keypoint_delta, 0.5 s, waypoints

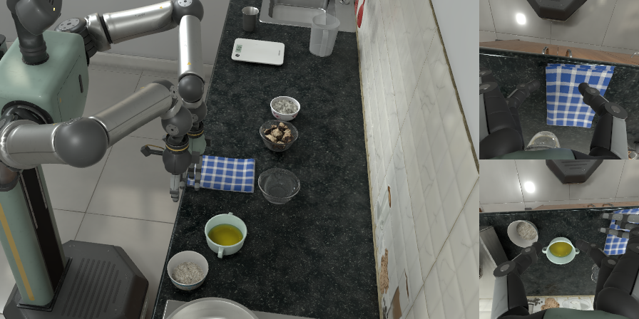R -101 1119 1041, -1 100 -1, 7 1 100, 55, tips 0 -37 145, 23 102 129, 0 35 146, -23 101 131. L -71 1276 1276, 0 100 -1, 7 1 100, 63, tips 0 41 145, 23 -101 130, 0 -39 147, -23 -101 130. Camera 1345, 4 69 72, 100 -6 0

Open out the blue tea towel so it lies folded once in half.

R501500500499500495500501504t500500500i500500500m500500500r500502499 L510545493497499505501499496t500501500i500498498m500500500r500498498
